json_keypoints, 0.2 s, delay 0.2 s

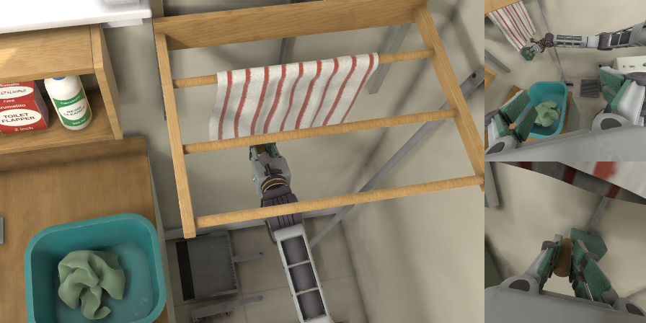R 816 -474 172, 95 2 -31, 1 -100 -2, 23. L 340 7 416, 29 -77 -57, -94 -34 -2, 112. Camera 184 -239 1428, 42 -13 -90, -18 -98 6
{"right": {"points": [702.1, -475.8, 209.5, 815.8, -452.6, 172.3, 816.2, -495.2, 171.4]}, "left": {"points": [305.4, 98.7, 484.3, 278.3, -16.1, 414.6, 402.3, 29.3, 416.8]}}

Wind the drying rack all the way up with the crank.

{"right": {"points": [702.7, -560.8, 224.5, 817.4, -552.6, 188.9, 817.1, -572.6, 188.8]}, "left": {"points": [305.6, 98.0, 484.5, 278.6, -16.7, 414.7, 402.5, 28.8, 416.9]}}
